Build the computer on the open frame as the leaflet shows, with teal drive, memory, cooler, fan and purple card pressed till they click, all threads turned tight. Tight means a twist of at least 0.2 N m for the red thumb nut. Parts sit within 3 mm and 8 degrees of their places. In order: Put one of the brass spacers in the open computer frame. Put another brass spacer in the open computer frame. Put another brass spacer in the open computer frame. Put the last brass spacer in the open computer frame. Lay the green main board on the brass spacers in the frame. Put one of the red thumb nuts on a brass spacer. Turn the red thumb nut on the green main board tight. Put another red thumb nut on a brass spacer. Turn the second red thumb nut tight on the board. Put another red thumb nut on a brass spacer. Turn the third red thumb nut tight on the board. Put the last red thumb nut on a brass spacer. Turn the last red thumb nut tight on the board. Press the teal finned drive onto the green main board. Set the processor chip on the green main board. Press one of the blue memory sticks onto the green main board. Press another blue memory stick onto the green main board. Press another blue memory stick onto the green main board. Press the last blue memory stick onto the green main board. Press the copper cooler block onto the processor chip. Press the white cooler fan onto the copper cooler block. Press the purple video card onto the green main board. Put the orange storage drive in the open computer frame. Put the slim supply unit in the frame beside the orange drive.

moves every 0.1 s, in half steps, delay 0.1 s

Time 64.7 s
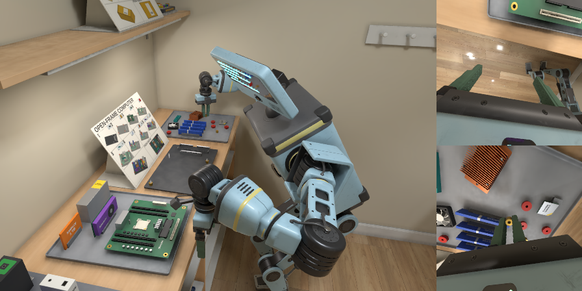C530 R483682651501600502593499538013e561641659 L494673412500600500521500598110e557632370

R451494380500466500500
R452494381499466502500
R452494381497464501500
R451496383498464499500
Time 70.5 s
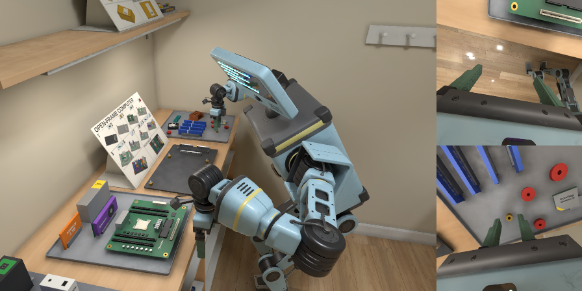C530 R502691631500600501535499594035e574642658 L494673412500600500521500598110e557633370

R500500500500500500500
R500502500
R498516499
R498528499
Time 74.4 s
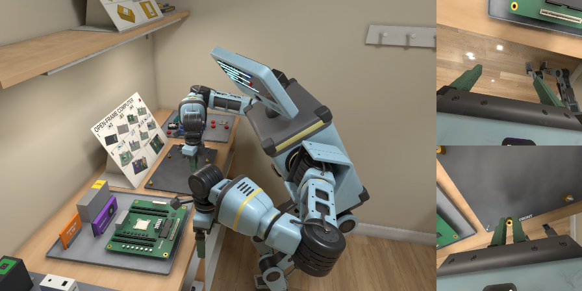C530 R478681510501600501536499593014e480629587 L494673412500600500521500598110e557632370

R504524436
R502528469
R500520491
hold
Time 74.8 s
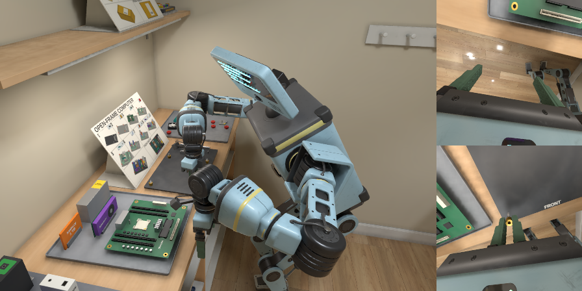C530 R479686495500600501536499593014e479631573 L494673412500600500521500598110e557632370

hold
hold
R499504502
R497508501499500502500
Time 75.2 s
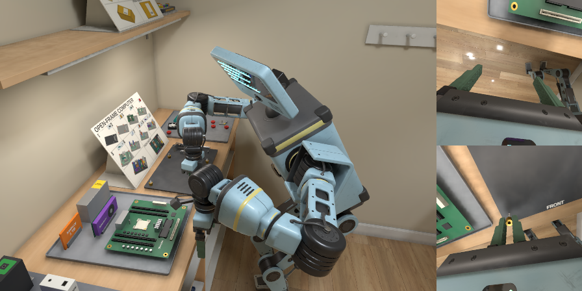C530 R479687495500600500535500594014e479631572 L494673412500600500521500598110e557632370

R498512499
R500514500
R500516500
R500520500
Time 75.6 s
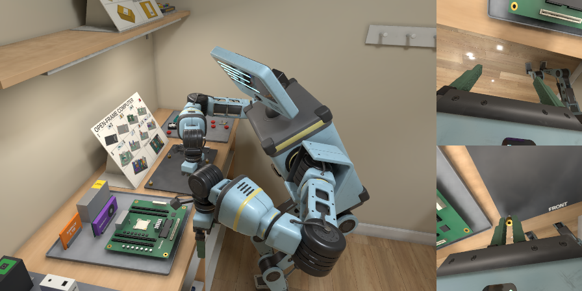C530 R479690495499600500535500594014e478633573 L494673412500600500521500598110e558632370

R500522500
R500520500
R500514500
R500510500
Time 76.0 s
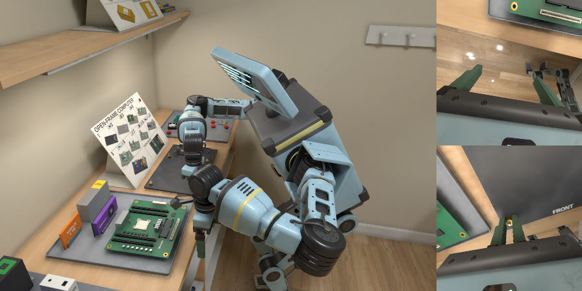C530 R479694495500600500535500593014e478635573 L494673412500600500521500598110e557632370

hold
hold
hold
R500500500500500500510 L488488509500500500460
R500496500 L470478520500500500460
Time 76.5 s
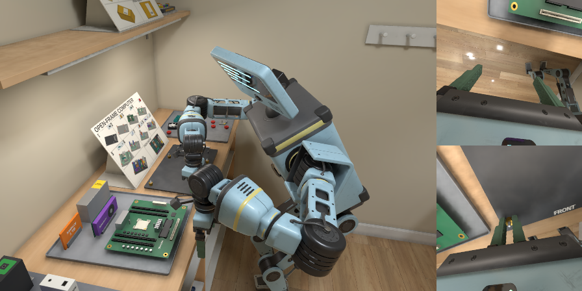C530 R479694495499600500535500594014e478635573 L494673412500600500521500598110e557632370

R499476502 L443484539500498500462
R501452507 L421500554
R502442540 L406512564499496502500
R509444578 L402520568499496502500
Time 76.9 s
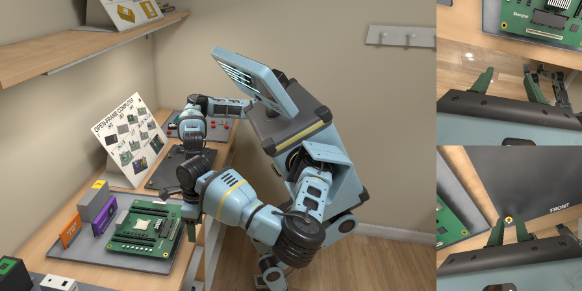C530 R479689495499600500535500594024e478633573 L483670420500600500520500598064e544630375

R512462608 L402524568499496502500e406492562
R514476622e519490621 L402526568
R512486629e531492628 L411530560501498503500
R513486627e541496627 L428536551501498503500
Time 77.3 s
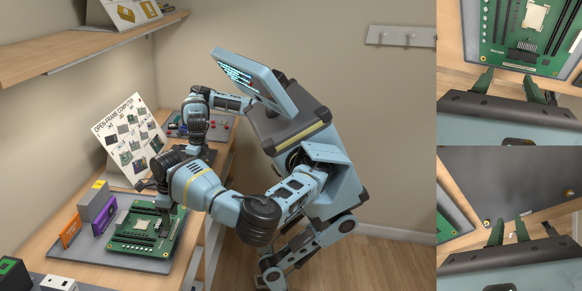C530 R482680516499600500536501593024e481629594 L462675435500600500517500599064e524628388

R515488628501500498500e552504624 L455538532
R515488628e565504624 L478536515
R514488630 L491520504
R515486628 L499508502500500500500
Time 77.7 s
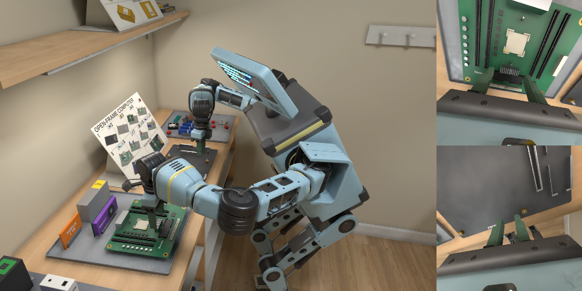C530 R485677544499600499535501593024e492629621 L451683442499600500516500599064e514631397

R514486630
R514488630
R512488629501500498500
R513488627
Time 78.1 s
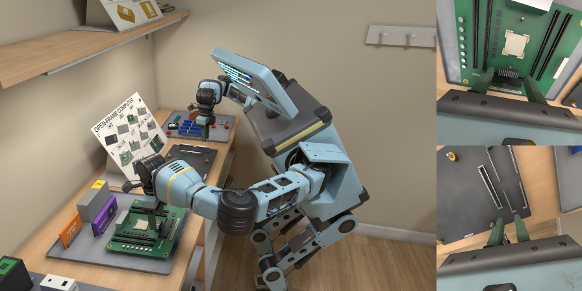C530 R488674571499600500536501593024e514632644 L451684443499600500516500599064e514632397

R513488627
R512486629
R512486629
R513488627
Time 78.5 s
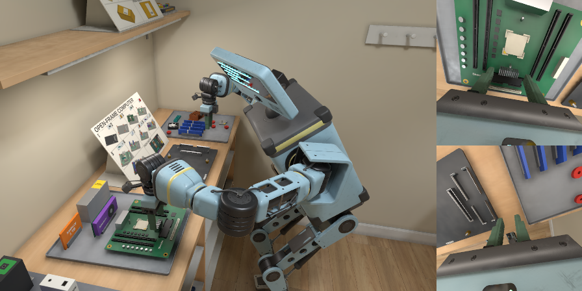C530 R491672599500600500536500593024e540637656 L451684443499600500516500599064e514632397

R512488629e586518514
R511488628e571518508
R509494622e562516505
R510502613e553502500 Le500496500
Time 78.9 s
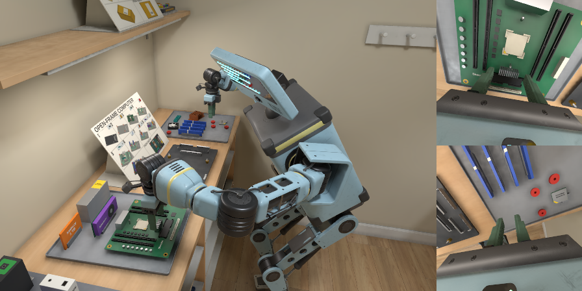C530 R494669626500600500536500593024e559641659 L451684443499600500516500599064e514632397

R507518582e538494498
R501528547e529484498
R498520520e514488499
R499508506
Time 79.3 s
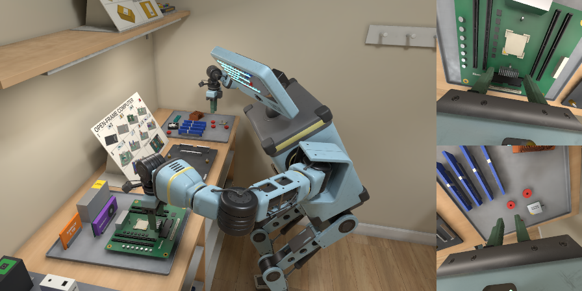C530 R496672644500600500535500593024e569640659 L451684443499600500516500599064e514631397

hold
L500498500
hold
hold
L500512500
